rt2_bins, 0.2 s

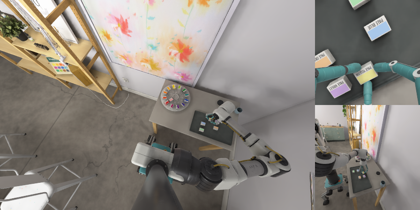R 455 -342 24, 0 0 -100, 89 46 0, 27, tips 0 -20 200, 16 10 199, -18 11 200. Base. Camera 35 7 1128, 34 12 -93, 31 -95 -1

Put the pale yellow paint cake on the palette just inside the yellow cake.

0 128 128 128 128 128 128 240 128 131 126 124 126 126 132 126 126 128 128 128
